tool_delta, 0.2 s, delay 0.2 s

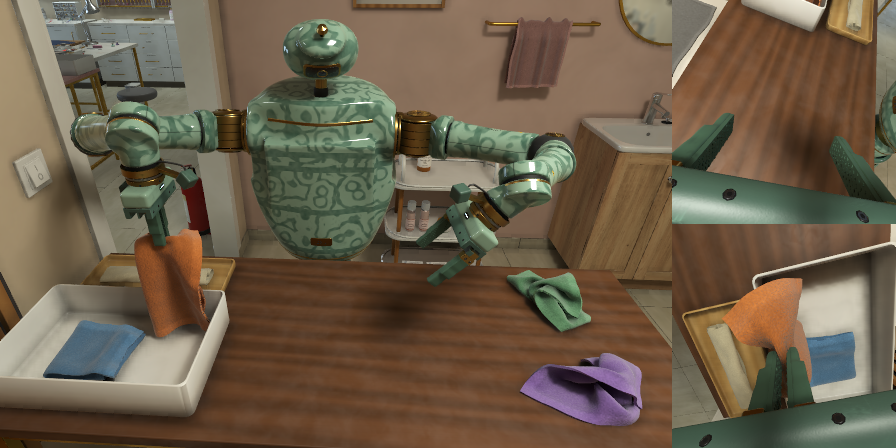R -328 441 692, 0 100 2, -5 2 -100, 8. L 173 471 662, -67 74 3, -2 -6 100, 100. Base. Camera 686, 0 51 86, 100 0 0

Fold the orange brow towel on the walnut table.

R499550520498500500497 L500499500500500500500 B500500500
